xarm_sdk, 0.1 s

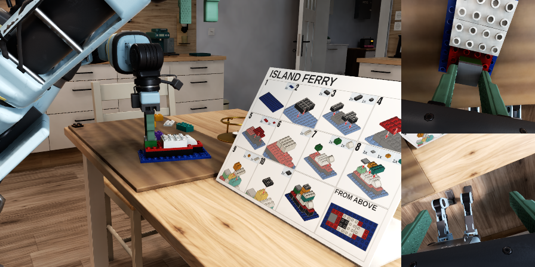R 418 -200 371, 0 0 -100, 0 -100 0, 110. L 423 186 76, 1 -1 -100, -12 -99 1, 31. Base. Camera 190 -823 341, 34 91 -25, 94 -35 0
right.set_servo_cartesian([417.5, -199.5, 371.3, -179.9, -0.1, 0.0])
right.set_gripper_position(850)
left.set_servo_cartesian([422.5, 186.3, 76.4, 179.4, -0.7, -6.9])
left.set_gripper_position(239)
base.move(0.0, 0.0, 0.0)

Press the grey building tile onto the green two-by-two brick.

right.set_servo_cartesian([419.4, -198.5, 370.7, -180.0, 0.0, 0.0])
left.set_servo_cartesian([421.5, 188.8, 61.8, 179.7, 0.1, -7.0])
left.set_gripper_position(150)
